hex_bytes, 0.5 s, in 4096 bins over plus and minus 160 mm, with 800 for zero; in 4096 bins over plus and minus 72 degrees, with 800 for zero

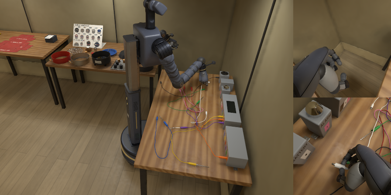R 531 1125 1703, 36 86 35, -8 40 -91, 1, tips 17 35 106, 19 56 108, 7 45 62, -10 43 56, -22 42 51. L 279 1008 2146, 23 94 -25, -72 0 -70, 12, tips 17 -27 107, 17 -66 108, 6 -44 74, -10 -40 66, -21 -39 60. Base. Camera 2032, -1 60 80, 100 1 0

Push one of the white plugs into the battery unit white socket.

846793945797834888FF67FF8008027FD7F17F680080080E800800800800800800800800800800800800DEF800800800800800800800800800800800800800800800800800800
